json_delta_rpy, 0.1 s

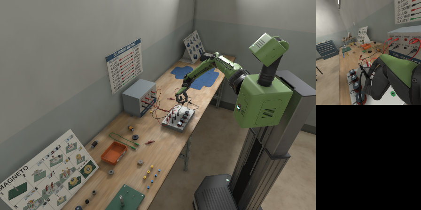R 311 -461 119, -11 72 -68, 99 16 2, 2, tips 18 34 106, 20 56 108, 7 46 62, -10 44 55. Base. Camera 645 751 1059, -9 -79 -61, -99 12 -1

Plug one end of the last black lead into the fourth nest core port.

{"arm": {"position": {"x": 0.3, "y": 0.0, "z": -8.8}, "grip": 0.00}}
